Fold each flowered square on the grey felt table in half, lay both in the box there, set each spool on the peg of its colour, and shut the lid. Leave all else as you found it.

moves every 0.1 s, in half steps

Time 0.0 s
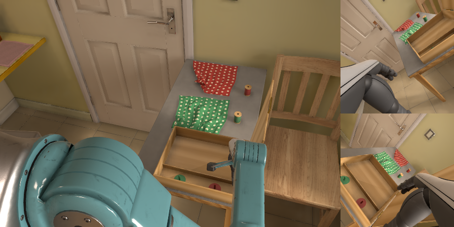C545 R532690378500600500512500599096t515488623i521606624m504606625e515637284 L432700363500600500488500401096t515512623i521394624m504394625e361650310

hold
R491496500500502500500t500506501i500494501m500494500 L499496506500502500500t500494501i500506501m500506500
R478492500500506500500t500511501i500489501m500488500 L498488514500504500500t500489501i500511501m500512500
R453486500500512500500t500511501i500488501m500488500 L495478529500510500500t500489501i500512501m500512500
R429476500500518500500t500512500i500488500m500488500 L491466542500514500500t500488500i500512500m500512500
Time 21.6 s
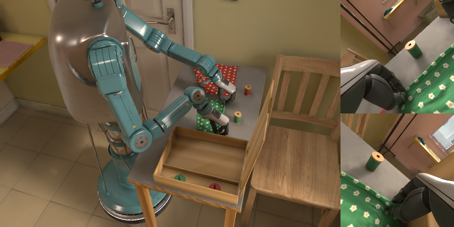C545 R532746460500600500591500458000t514538624i521549625m504553624e451707426 L545746506500600500404500528000t516462623i521448624m504454625e465689558

Rt501492500i500509499m500511501 Lt499509501i500488501m500487499
Rt501490501i500517501m500510501 Lt499511502i500487502m500483501
Rt501491501i500515500 Li500491501
Ri500508501
Rt500499500i500502500m500501500 Lt500501500i500499500
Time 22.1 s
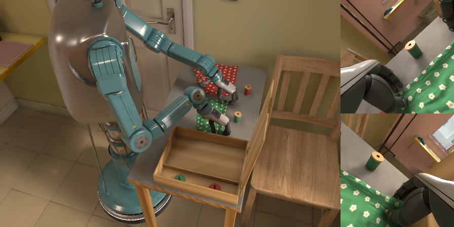C545 R532746460500600500591500458022t515528624i521566625m504565625e451707426 L545746506500600500404500528022t515472624i521435625m504435625e465689558

hold
R499490502 L497490501
R496476503t500499500i500501500m500502500 L497476501t500502500i500499500m500498500
R494458508t500493500i500507500m500507500 L495458506t500507500i500493500m500493500
R494446517500498500500t500487500i500512500m500512500 L490444515t500513500i500488500m500488500
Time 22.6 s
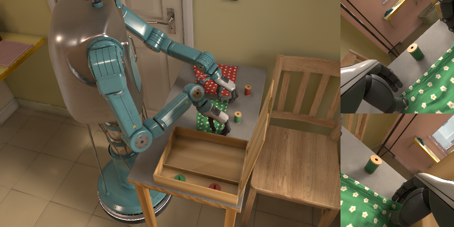C545 R531741460500600500591500458026t515527624i521568626m504567625e452707426 L545741506500600500404500528027t515474624i521432625m504432626e465689560

R498450541500492500500t500484500i500516500m500516500e525496516 L491452538500496500500t500516500i500484500m500484500
R503466568500484500500t500488500e543492516 L494468559500494500500
R508484590500480500500e554488521 L495486580499490502500i500494500
R511496603500478500500e559486530 L495496590499490502500
R511500607500476500500e551486546 L496500593500490500500
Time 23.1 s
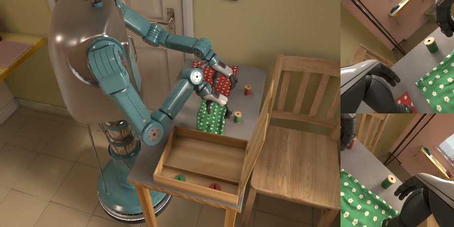C545 R532733479500600500596500471057t515511624i521583626m504583625e463705432 L543733523500600500402500522058t515489624i521417626m504417626e462689573

R511500607500476500500 L497500594500488500500
R513500608502476501500 L497500594500488500500
R513500608502476501500 L497502596502488501500
R511500607502476501500 L497502596500488500500
R511500607500476500500e544468556 L496500593500488500500e477488553
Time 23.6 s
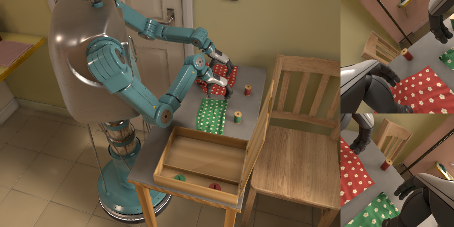C545 R536734508500600500600500493058t515511624i521583626m504583625e471701449 L542733548500600500401500511058t515490624i521417626m504416626e455689587

R511500607501476498500e562454547 L496500593500490500500
R514500606503476499500e564444546 L497500594500490500500
R513500604502478501500e559440553 L496502591500488500500
R511500598502480501500e550436557 L496500587500488500500
R508498577502484501500e535444548 L498500570500492500500
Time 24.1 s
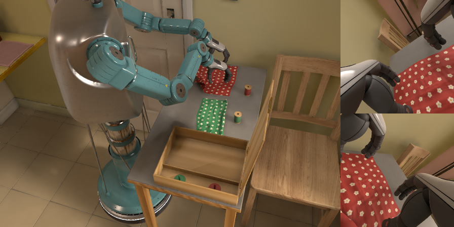C545 R539734535500600499599500514058t515511624i521583626m504583625e487686464 L541733572500600500400500501058t515490624i521417626m504416626e449685599

R507498550502488501500e521458534 L498500546502496501500
R504500524e510478516 L499500521
R502500510 L501500507500498500500
L501500503
hold
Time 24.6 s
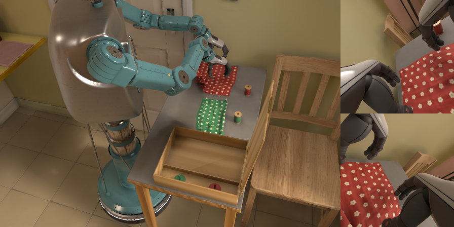C545 R540733543500600500598500519058t515511624i521583626m504583625e489680469 L541733579500600500400500498058t515490624i521417626m504416626e448684601

hold
R500508500501500498500 L498510499
R500520500502500496500e499502497 L498524499
R498536499501502494500e500500500 L497540501
R498546499502504492500e497500505 L496552503
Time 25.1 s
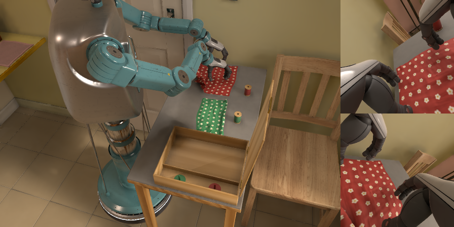C545 R540739542503600500598497518058t515511624i521583626m504583625e489680469 L541739579500600500400500498058t515490624i521417626m504416626e447685600

R496544500501504494500e495502506 L497550501
R493532501502502496500e495502506 L499538502
R487520500e497502501 L499524502
R480512499e500504496 L500512500
R474508499e504504491 L499506497
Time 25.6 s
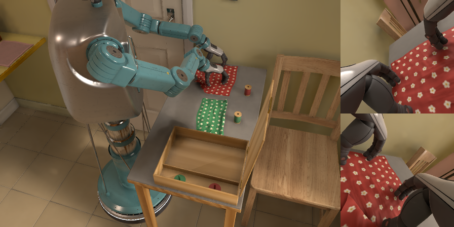C545 R536746543506600501598494516058t515511624i521583626m504583625e488681469 L540746579500600500400500498058t515490624i521417626m504417625e447687598

R470504499e508500488 L498506499
R468500498e510496487
R466500497e507500490
R464500496
R464502496
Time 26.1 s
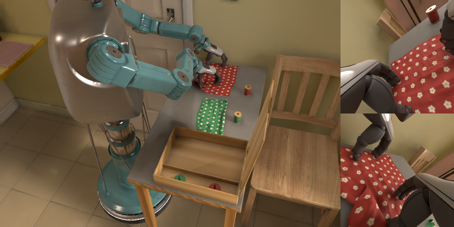C545 R527746542506600502598494516058t515511624i521583626m504583625e490682466 L540747579501600500400501498058t515490624i521417626m504417625e447687598

R466500497
R468500498
R466500497
R466502497
R467500495
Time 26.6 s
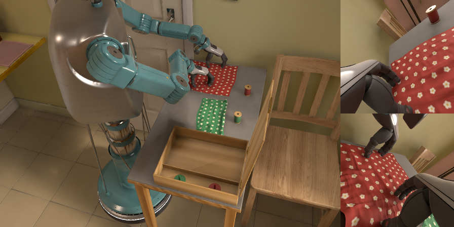C545 R518746541506600501598494517058t515511624i521583626m504583625e488685464 L540747579501600500400501498058t515490624i521417626m504417625e447687598

R469500496
R472502498 Lt500500501i500499500
R480502499e500500500
hold
R498500499
